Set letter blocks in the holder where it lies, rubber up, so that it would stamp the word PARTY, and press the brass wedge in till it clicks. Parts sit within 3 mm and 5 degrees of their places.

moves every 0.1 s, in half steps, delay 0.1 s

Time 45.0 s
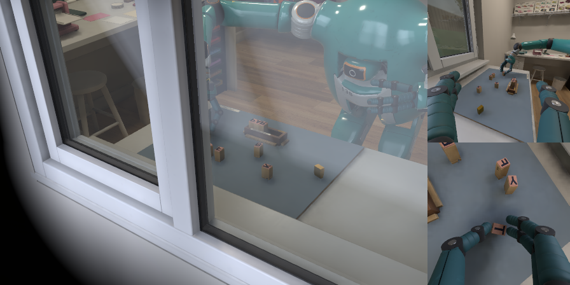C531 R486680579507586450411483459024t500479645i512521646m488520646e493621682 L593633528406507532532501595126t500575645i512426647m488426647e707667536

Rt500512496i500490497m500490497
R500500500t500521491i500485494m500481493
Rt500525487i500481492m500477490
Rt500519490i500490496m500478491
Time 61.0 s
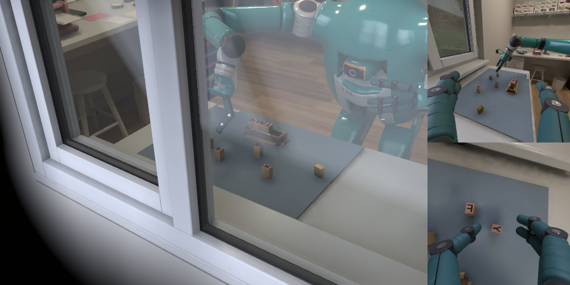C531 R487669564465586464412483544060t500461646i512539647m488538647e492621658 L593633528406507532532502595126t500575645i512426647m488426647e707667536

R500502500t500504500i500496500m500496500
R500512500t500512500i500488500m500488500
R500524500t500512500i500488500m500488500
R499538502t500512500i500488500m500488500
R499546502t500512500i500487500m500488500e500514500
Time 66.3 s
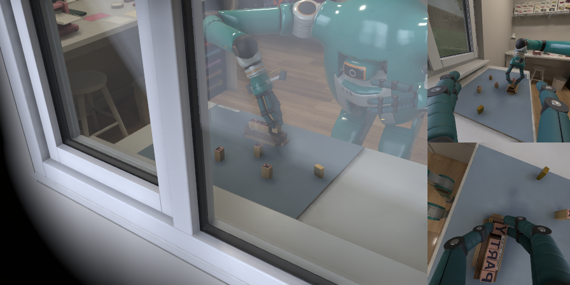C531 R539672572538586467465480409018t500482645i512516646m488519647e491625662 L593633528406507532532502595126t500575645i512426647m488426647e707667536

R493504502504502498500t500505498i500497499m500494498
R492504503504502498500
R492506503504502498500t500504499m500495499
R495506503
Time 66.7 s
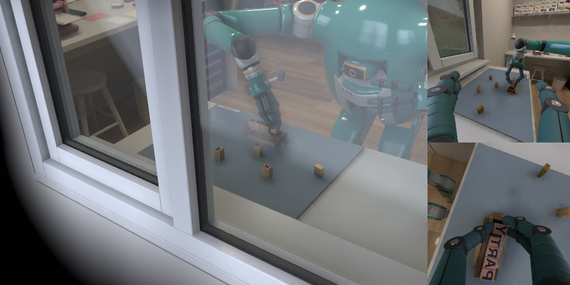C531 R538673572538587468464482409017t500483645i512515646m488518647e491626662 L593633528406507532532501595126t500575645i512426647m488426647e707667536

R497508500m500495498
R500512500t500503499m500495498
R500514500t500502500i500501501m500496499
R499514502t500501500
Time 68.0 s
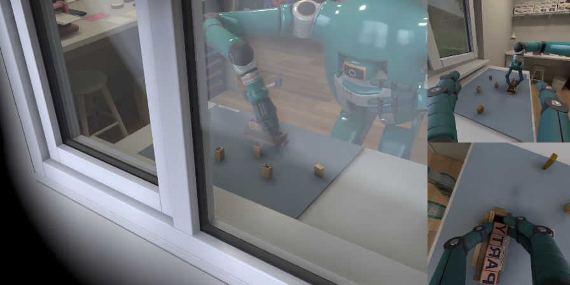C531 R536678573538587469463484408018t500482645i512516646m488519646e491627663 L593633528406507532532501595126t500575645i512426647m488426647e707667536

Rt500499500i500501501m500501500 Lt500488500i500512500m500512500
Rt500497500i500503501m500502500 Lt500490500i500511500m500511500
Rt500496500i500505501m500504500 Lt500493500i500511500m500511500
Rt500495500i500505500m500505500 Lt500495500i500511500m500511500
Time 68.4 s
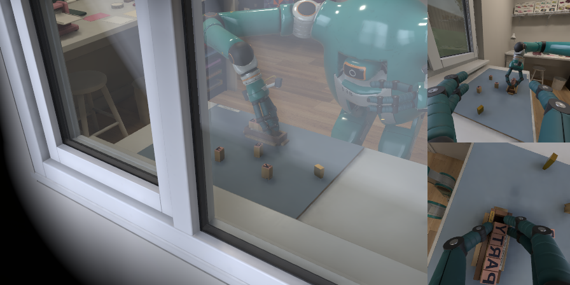C531 R536678573538587469463484408021t500481646i512517646m488520647e491627663 L593633528406507532532501595103t500561646i512441647m488441647e707667536

Rt500487500i500513500m500512500 Lt500495500i500511500m500511500
Rt500482500i500518500m500516500 Lt500494500i500511500m500511500
Lt500492500i500511500m500511500
Rt500492500m500507500 Lt500492500i500509500m500509500
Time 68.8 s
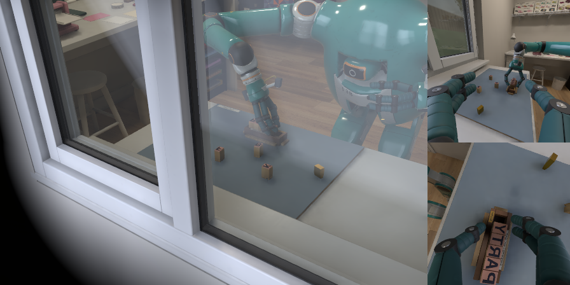C531 R536678573538587469463484408050t500466646i512532647m488533647e491627663 L593633528406507532532501595083t500554646i512454647m488454647e707667536

Ri500504500 Lt500491500i500505500m500505500
Lt500491500i500503500m500503500
Lt500491500
Lt500496499i500508499m500508499
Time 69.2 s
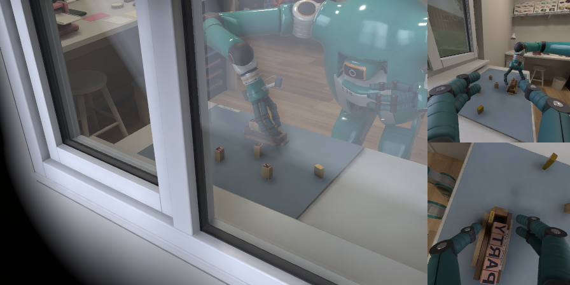C531 R536678573538587469463484408059t500461646i512537647m488537647e491627663 L593633528406507532532501595065t500544646i512461647m488461647e707667536

Li500501500m500501500
Lt500499500
Li500497500m500497500
hold
R500496500 L498502499t500499500
R500484500 L491508498497496495500
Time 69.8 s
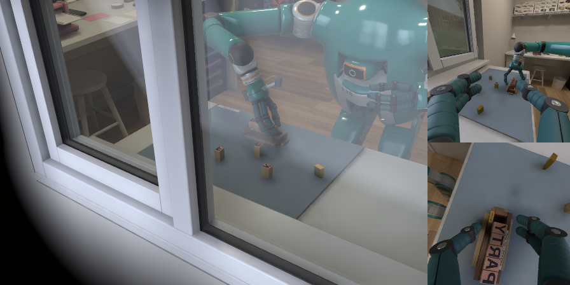C531 R536678573538587469463484408059t500461646i512538647m488537647e491627663 L593633528406507532532501595060t500540646i512462647m488462647e707667536

R496466502501502498500 L480514499494490489500
R482442511503514497500e500460521 L466524497488482477500
R464424527504528498500e502446544 L453536493486474467500
R441432544505538497500 L449538495485472463500
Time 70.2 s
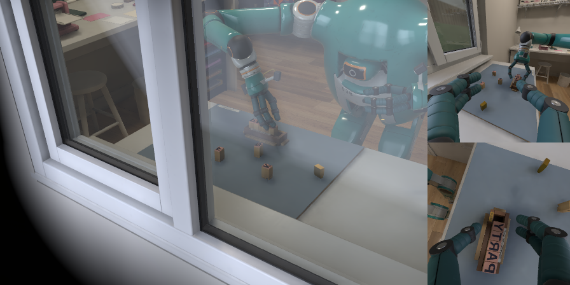C531 R535671574538587468459485410059t500461646i512538647m488537647e491623664 L589637527405517525526503597060t500539646i512462647m488462647e709660533

R424454556507542492500 L447540497486472461500e465392449
R416466562505546491500 L447540494489470458500e436438449
R414468563504548493500 L447540491491468458500
R414468563504548493500 L445536490491468458500
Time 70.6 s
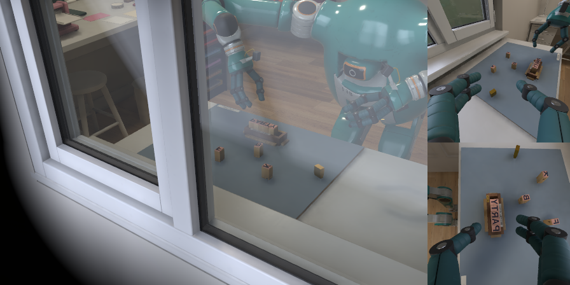C531 R519660585530587461433491426059t500461646i512538647m488538647e494614682 L577646526411545502506508599060t500539646i512462647m488462647e702639523

R414470563505546491500 L443538490494470458500
R414468563504546493500 L444540491497470458500
R418470561502544491500 L448546492498470456500
R439478545501532496500 L460552494500470457500
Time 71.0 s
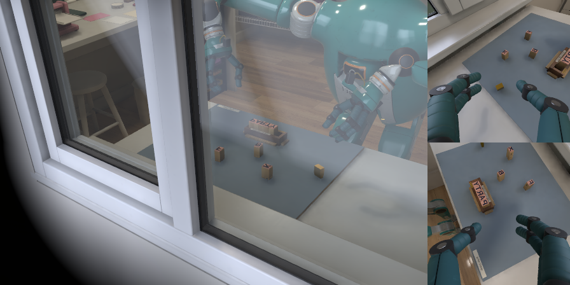C531 R501653598520587455411497454059t500461646i512538647m488538647e501604698 L566655523430569482486513598060t500539646i512462647m488462647e674640515

R462486528500518497500 L469556496503470460500
R482494511 L484550497502478473500
R495498503500502500500 L496540499500488484500
L502524501
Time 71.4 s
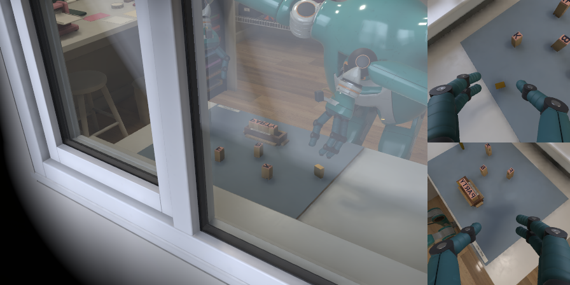C531 R491649605516586452405500469059t500461646i512538647m488538647e505600704 L559666522456585472471517594060t500539646i512462647m488462647e652639515

hold
hold
hold
L498508499
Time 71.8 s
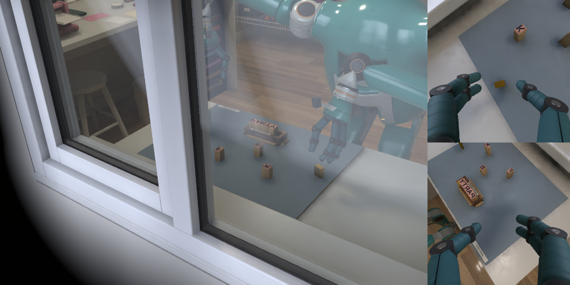C531 R491649605515586452405500469059t500461646i512538647m488538647e505600704 L560669522459586471470518594060t500539646i512462647m488462647e651640516

L495520496
L495534496501498498500
L497540497
L498536499500498500500
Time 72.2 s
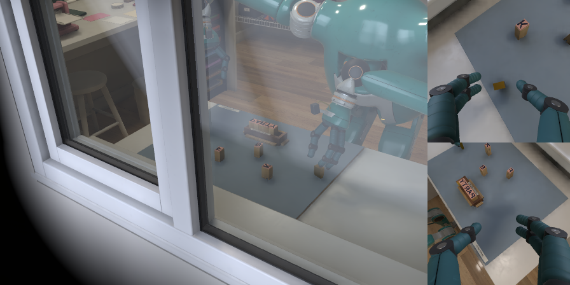C531 R491649605515586452405500469059t500461646i512538647m488538647e505600704 L559674521460587471469517593060t500539646i512462647m488462647e651642516

L500528500
L501514498
hold
hold
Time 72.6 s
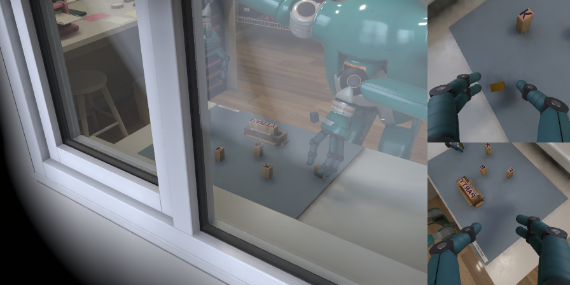C531 R491649605515586452405500469059t500461646i512538647m488538647e505600704 L559679521460587470468517593060t500539646i512462647m488462647e652645517

hold
Lt500480500m500515500
Lt500479500m500514501
Lt500482500m500514501
Lm500514499
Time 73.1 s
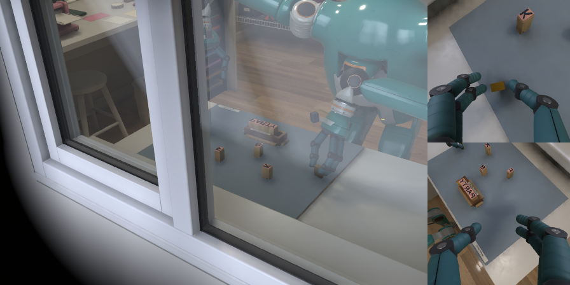C531 R491649605515586452405500469059t500461646i512538647m488538647e505600704 L559679521460587470468517593037t500522646i512462647m488473647e652645517

Lm500511499
hold
Lt500499499m500506499
Lt500498498m500508499
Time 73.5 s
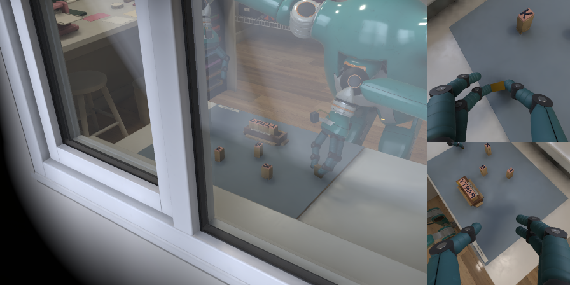C531 R491649605515586452405500469059t500461646i512538647m488538647e505600704 L559679521460587470468517593029t500518646i512462647m488482647e652645517

Lt500497498m500511498
Lt500496497m500512497
Lt500494498m500512496
Lt500492498m500512495
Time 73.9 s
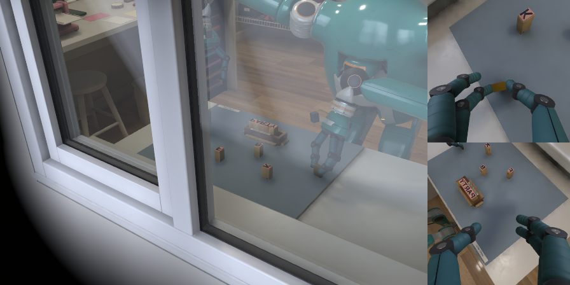C531 R491649605515586452405500469059t500461646i512538647m488538647e505600704 L559679521460587470468517593028t500520645i512462647m488486647e652645517

L499498502
L499490502
L500480500
L500466497
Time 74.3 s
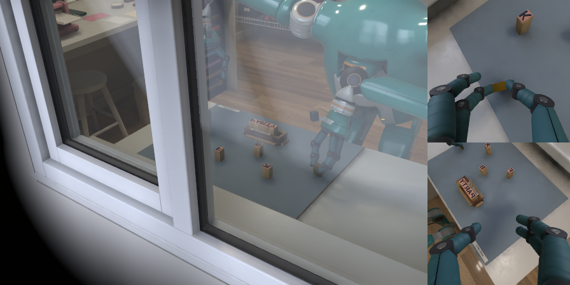C531 R491649605515586452405500469059t500461646i512538647m488538647e505600704 L559678521460587470468517593028t500519646i512462647m488486647e652645516

L498458499
L500462500
L500474500
L500486500
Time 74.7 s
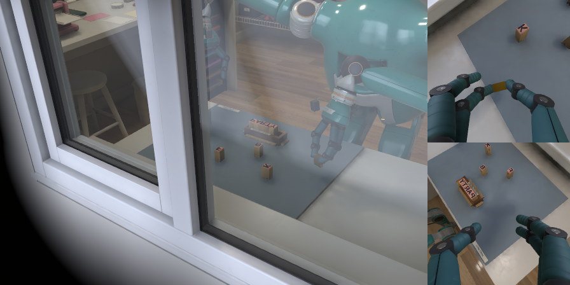C531 R491649605515586452405500469059t500461646i512538647m488538647e505600704 L559670521460587470468517593028t500519646i512462647m488486647e650641516

hold
hold
L499482502
L496466507500502500500
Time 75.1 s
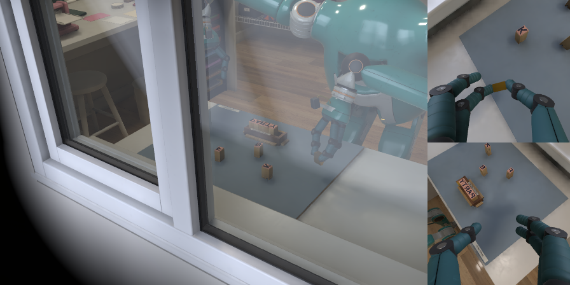C531 R491649605515586452405500469059t500461646i512538647m488538647e505600704 L559669521460587470468517593028t500519646i512462647m488486647e650640516

L487460534500518500500
L475468563500538500500
L468478576502552501500
L470490574503556500500
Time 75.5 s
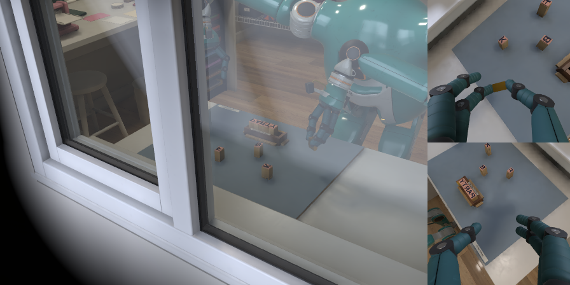C531 R491649605515586452405500469059t500461646i512538647m488538647e505600704 L555661530455587478486517598028t500519646i512462647m488486647e647637516

L469494572503556500500
L469496572500556500500
L469496572500558500500
L468496573503558500500
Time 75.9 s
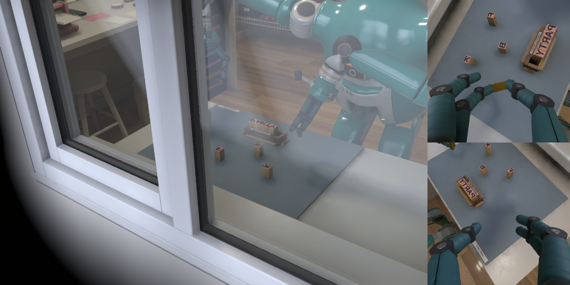C531 R491649605515586452405500469059t500461646i512538647m488538647e505600704 L548660546451587499528517595028t500519646i512462647m488486647e641637517

L468496573503556500500
L469502572500556500500
L473520564500556500500
L477536551500554500500
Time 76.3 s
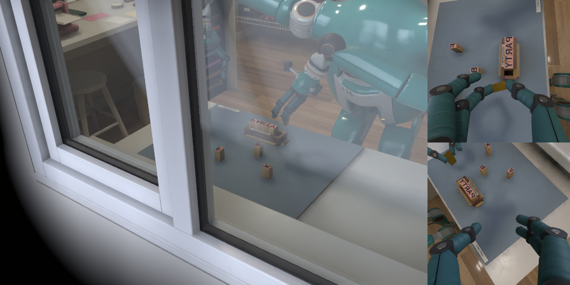C531 R491649605515586452405500469059t500461646i512538647m488538647e505600704 L542661563455587520565516575028t500519646i512462647m488486647e632637521

L486542528500538500500
L496538510500520500500
R500500500 L502524501500510500500
L501508498
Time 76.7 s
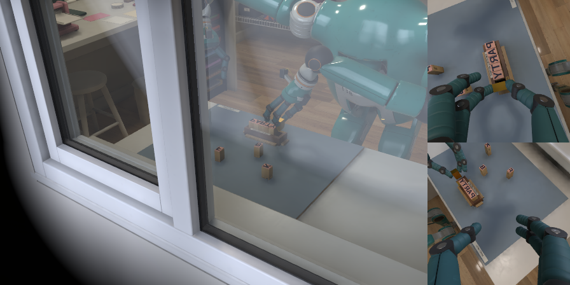C531 R491649605515586452405500469059t500461646i512538647m488538647e505600704 L539669568462587530581516557028t500519646i512462647m488486647e627642524

hold
hold
L498502499503498500500
L497506500
L495510503501498498500
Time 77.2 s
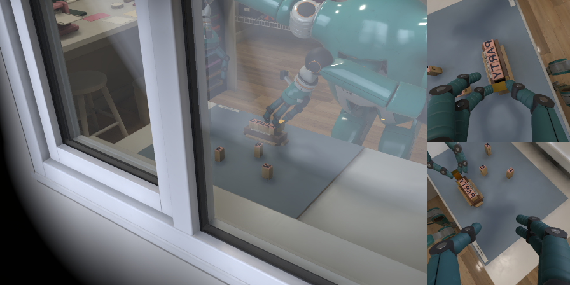C531 R491649605515586452405500469059t500461646i512538647m488538647e505600704 L539669568462587531581515556028t500519646i512462647m488486647e627643524

L492510503501498498500
L493508502
L496508502501498498500
L499508502
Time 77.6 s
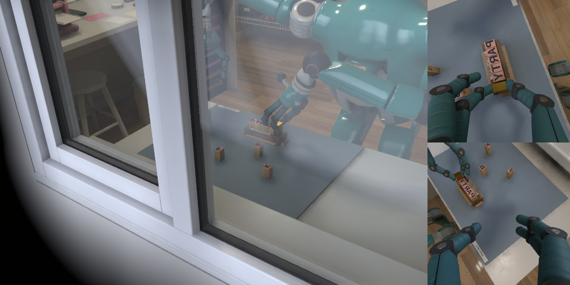C531 R491649605515586452405500469059t500461646i512538647m488538647e505600704 L538671569462587532581514557028t500519646i512462647m488486647e626644525

L500510500
L500510500
L500510500
L499510502
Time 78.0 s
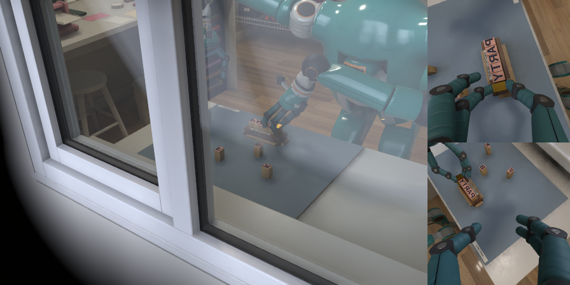C531 R491649605515586452405500469059t500461646i512538647m488538647e505600704 L538674569463587532580513558028t500519646i512462647m488486647e626645525

L500510500
L500508500
hold
L500502500
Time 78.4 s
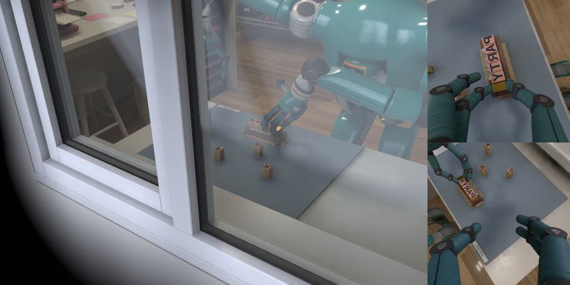C531 R491649605515586452405500469059t500461646i512538647m488538647e505600704 L537676569463587532580513558028t500519646i512462647m488486647e627646526

hold
hold
hold
Lt500499500m500500499
Lt500499500m500501500
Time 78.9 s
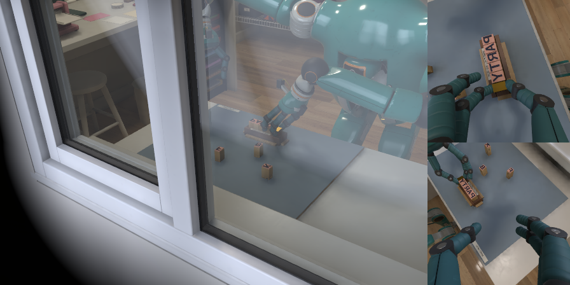C531 R491649605515586452405500469059t500461646i512538647m488538647e505600704 L537676569463587532580513558028t500519646i512462647m488486647e627646526

Lt500501500i500498500m500499500
Lt500503500i500497500m500498500
Li500499500
Li500502500
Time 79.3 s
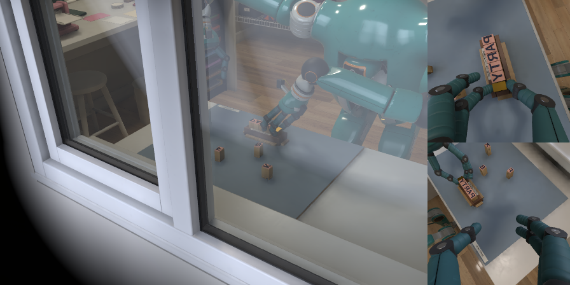C531 R491649605515586452405500469059t500461646i512538647m488538647e505600704 L537676569463587532580513558033t500522646i512460647m488483647e627646526

Li500505500
Li500506500
Li500507500
Li500507500
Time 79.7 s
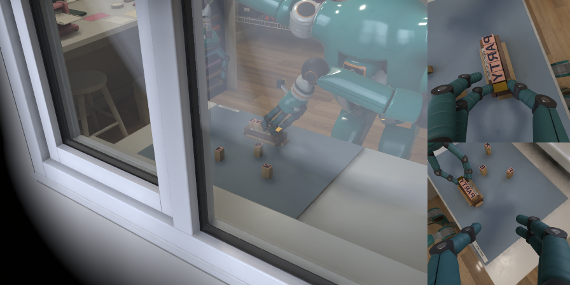C531 R491649605515586452405500469059t500461646i512538647m488538647e505600704 L537676569463587532580513558032t500523646i512465647m488483647e627646526

L500498500i500507500
L500494500i500507500
L500484500
L498472499
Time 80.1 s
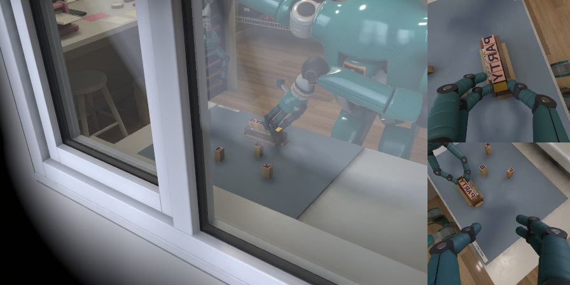C531 R491649605515586452405500469059t500461646i512538647m488538647e505600704 L537675569463587532580513558028t500523646i512473647m488483647e627646526

L495472493t500502500m500498500
L489482485t500503499m500492499
L483494480
L482500479
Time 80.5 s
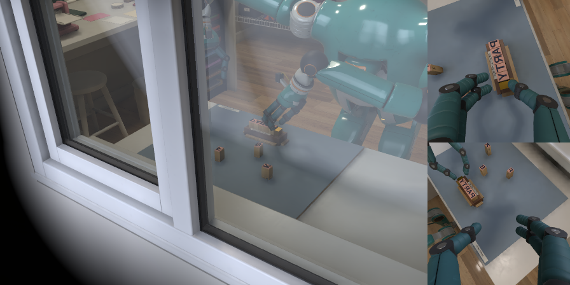C531 R491649605515586452405500469059t500461646i512538647m488538647e505600704 L536670567463587532580513558031t500525646i512475647m488479647e625643525

L485506484
L492510493
L498512499
L500512500
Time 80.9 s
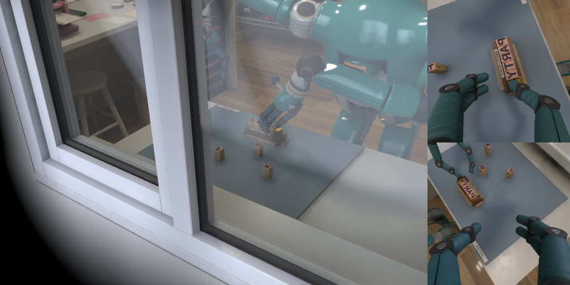C531 R491649605515586452405500469059t500461646i512538647m488538647e505600704 L533672564463587532580513558034t500526645i512475647m488475646e624642526

L500512500
L500512500
L500514500t500501501
hold
hold
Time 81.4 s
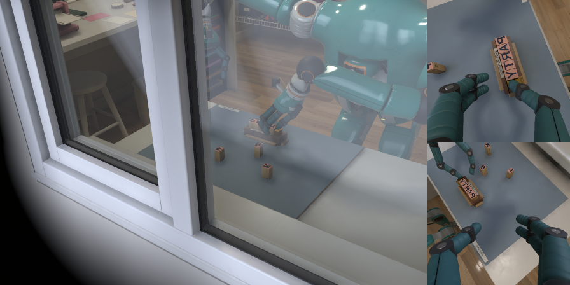C531 R491649605515586452405500469059t500461646i512538647m488538647e505600704 L534673564463587532580513558033t500525645i512475647m488475646e624643526

L498506499t500512501i500491500m500491500
L498500499t500524501i500483500m500483500
L500488500499500502500t500530500i500481500m500481500
L503472500t500528499m500487500
L510440498t500512499
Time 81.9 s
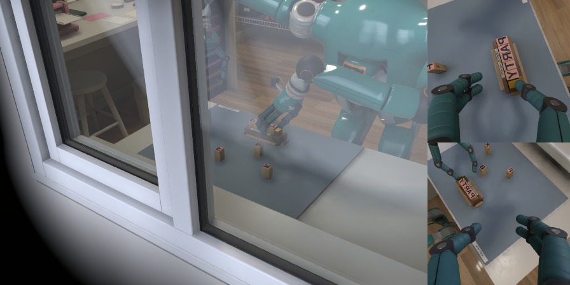C531 R491649605515586452405500469059t500461646i512538647m488538647e505600704 L533672564463587532580513558065t500543646i512461647m488461647e624643526

L521418494t500497500
L543418487t500491501
L567434481
L582448479
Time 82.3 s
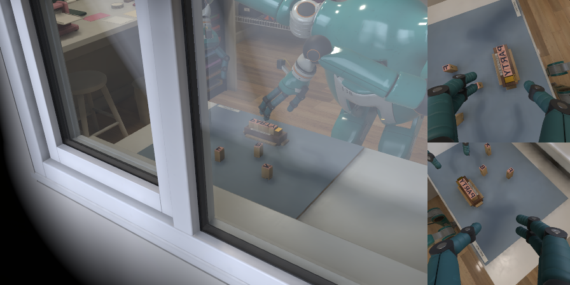C531 R491649605515586452405500469059t500461646i512538647m488538647e505600704 L538657563462587532580514558079t500551645i512455647m488455647e626635523

L585456479501500498500t500498500
L588456478
L584458480501500498500e564492479
L563470483
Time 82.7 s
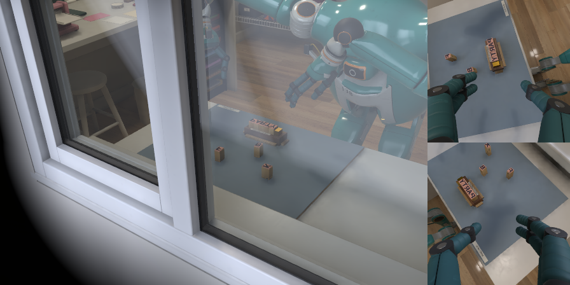C531 R491649605515586452405500469059t500461646i512538647m488538647e505600704 L557646558462587531580514558075t500547646i512455647m488455647e641631517

L539482489
L518490495
hold
hold
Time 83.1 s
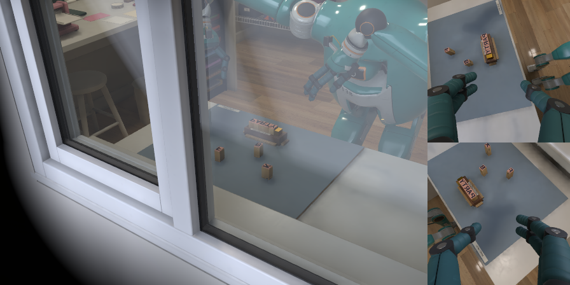C531 R491649605515586452405500469059t500461646i512538647m488538647e505600704 L566642555462587531580514558075t500547646i512455647m488455647e648630515

hold
hold
hold
hold
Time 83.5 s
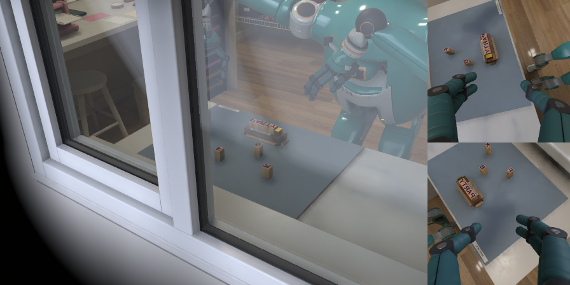C531 R491649605515586452405500469059t500461646i512538647m488538647e505600704 L566642555462587532580514558075t500547646i512455647m488455647e648630515

hold
hold
hold
hold
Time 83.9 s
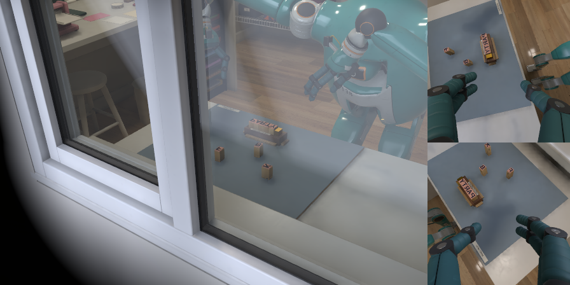C531 R491649605515586452405500469059t500461646i512538647m488538647e505600704 L566642555462587532580514558075t500547646i512455647m488455647e648630515

done
